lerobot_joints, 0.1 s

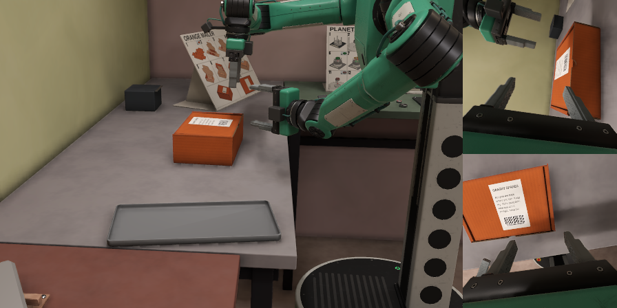R joints 81 10 -80 102 80 -99 89, 496 69 184, 5 2 -100, 0 -100 -2, 82. L joints 70 85 -122 138 -84 -40 49, 421 240 154, 80 -60 -3, -3 1 -100, 84. Torso joints 648. Base. Camera 333 1535 465, 11 -94 -32, -99 -12 1
{"right_j1.pos": 81.0, "right_j2.pos": 10.3, "right_j3.pos": -79.6, "right_j4.pos": 101.7, "right_j5.pos": 80.1, "right_j6.pos": -98.9, "right_j7.pos": 89.5, "right_grip.pos": 74, "left_j1.pos": 69.8, "left_j2.pos": 84.7, "left_j3.pos": -122.1, "left_j4.pos": 138.5, "left_j5.pos": -84.4, "left_j6.pos": -40.1, "left_j7.pos": 48.6, "left_grip.pos": 76, "t1.pos": 647.9, "forward.pos": 0.0, "left.pos": 0.0, "turn_left.pos": 0.0}

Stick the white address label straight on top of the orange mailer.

{"right_j1.pos": 81.7, "right_j2.pos": 15.6, "right_j3.pos": -79.6, "right_j4.pos": 107.5, "right_j5.pos": 80.7, "right_j6.pos": -99.3, "right_j7.pos": 90.0, "right_grip.pos": 82, "left_j1.pos": 70.3, "left_j2.pos": 87.3, "left_j3.pos": -121.9, "left_j4.pos": 138.8, "left_j5.pos": -87.2, "left_j6.pos": -38.7, "left_j7.pos": 51.1, "left_grip.pos": 81, "t1.pos": 648.2, "forward.pos": 0.0, "left.pos": -0.2, "turn_left.pos": 0.0}
